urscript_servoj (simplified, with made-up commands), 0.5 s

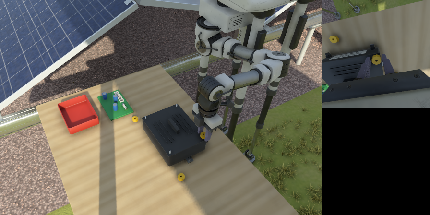R joints -104 101 79 101 78 99 -1, 546 387 89, 0 0 -100, -2 100 0, 32. Torso joints 558. Base. Camera 1036 902 914, -36 -61 -70, -86 51 0
servoj([-1.8067, 1.7542, 1.3772, 1.7684, 1.3533, 1.7223, -0.0111])
rq_move(180)
set_torso([0.558])
set_base([0.000, 0.000, 0.0000])

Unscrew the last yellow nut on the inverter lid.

servoj([-1.8039, 1.7362, 1.3607, 1.7697, 1.3671, 1.7396, 1.1928])
set_torso([0.557])
set_base([0.000, 0.000, -0.0001])
